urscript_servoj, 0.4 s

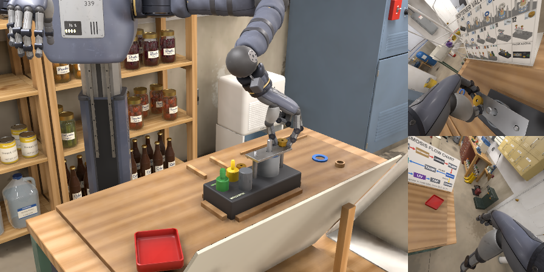R joints 113 21 -88 105 -103 91 -96, 507 -5 1224, 0 0 -100, 100 0 0, 96, tips 15 -12 123, 21 106 124, 4 106 125, -13 107 122, -28 104 102. L joints 98 74 -116 100 57 -91 123, 466 530 978, 0 0 -100, 4 -100 0, 17, tips 15 -31 124, 25 -62 126, 6 -63 125, -10 -41 57, -21 -40 52. Torso joints 764. Base. Camera 1510 294 1445, -92 4 -40, 4 100 0
servoj([1.9747, 0.3706, -1.5327, 1.8382, -1.8008, 1.5828, -1.6797]) # right
rq_move(0) # right
set_thumb([0.015, -0.012, 0.123]) # right
set_index([0.021, 0.106, 0.124]) # right
set_middle([0.004, 0.106, 0.125]) # right
set_ring([-0.013, 0.107, 0.122]) # right
set_little([-0.028, 0.104, 0.102]) # right
servoj([1.7157, 1.2831, -2.0295, 1.7461, 0.9963, -1.5876, 2.1516]) # left
rq_move(209) # left
set_thumb([0.015, -0.031, 0.124]) # left
set_index([0.025, -0.062, 0.126]) # left
set_middle([0.006, -0.063, 0.125]) # left
set_ring([-0.010, -0.041, 0.057]) # left
set_little([-0.021, -0.040, 0.052]) # left
set_torso([0.764])
set_base([0.000, 0.000, 0.0000])

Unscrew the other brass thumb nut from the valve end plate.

servoj([1.9757, 0.3715, -1.5313, 1.8395, -1.7992, 1.5836, -1.6793]) # right
servoj([1.6410, 1.0700, -1.9659, 1.3416, 1.4129, -1.8442, 2.7099]) # left
rq_move(249) # left
set_thumb([0.018, -0.049, 0.118]) # left
set_index([0.022, -0.051, 0.122]) # left
set_middle([0.006, -0.055, 0.122]) # left
set_ring([-0.010, -0.042, 0.056]) # left
set_base([0.000, 0.000, 0.0001])
